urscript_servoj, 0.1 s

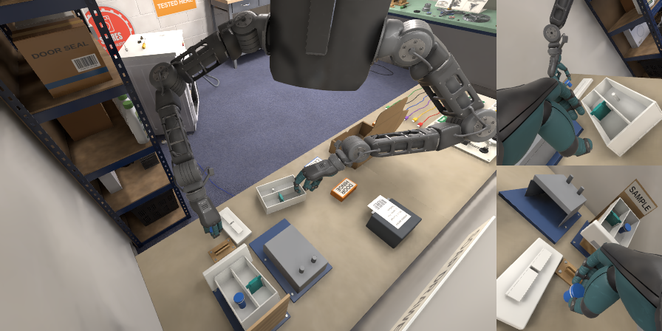R joints 60 52 -92 90 78 -28 -25, 546 -212 860, 12 -8 -99, 51 86 -1, 20, tips 15 29 124, 23 64 125, 6 64 125, -10 42 56. L joints 2 54 -57 133 9 -35 18, 299 55 899, 22 -18 -96, -51 82 -27, 40, tips 15 -19 124, 24 -74 125, 6 -74 125, -10 -40 66. Torso joints 454. Base. Camera 864 96 1602, -62 -29 -72, -37 93 -6
servoj([1.0426, 0.9119, -1.6000, 1.5732, 1.3582, -0.4885, -0.4394]) # right
rq_move(201) # right
set_thumb([0.015, 0.029, 0.124]) # right
set_index([0.023, 0.064, 0.125]) # right
set_middle([0.006, 0.064, 0.125]) # right
set_ring([-0.010, 0.042, 0.056]) # right
servoj([0.0303, 0.9467, -0.9972, 2.3206, 0.1510, -0.6023, 0.3193]) # left
rq_move(148) # left
set_thumb([0.015, -0.019, 0.124]) # left
set_index([0.024, -0.074, 0.125]) # left
set_middle([0.006, -0.074, 0.125]) # left
set_ring([-0.010, -0.040, 0.066]) # left
set_torso([0.454])
set_base([0.000, 0.000, 0.0000])

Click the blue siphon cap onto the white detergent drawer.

servoj([1.0720, 0.9615, -1.6214, 1.6976, 1.4603, -0.5340, -0.6249]) # right
rq_move(241) # right
set_thumb([0.017, 0.046, 0.118]) # right
set_index([0.022, 0.055, 0.123]) # right
set_middle([0.006, 0.056, 0.122]) # right
set_ring([-0.010, 0.041, 0.056]) # right
servoj([0.0293, 0.9457, -0.9977, 2.3178, 0.1496, -0.5998, 0.3193]) # left
set_index([0.024, -0.075, 0.125]) # left
set_ring([-0.010, -0.041, 0.066]) # left
set_torso([0.455])
set_base([0.000, 0.000, 0.0003])
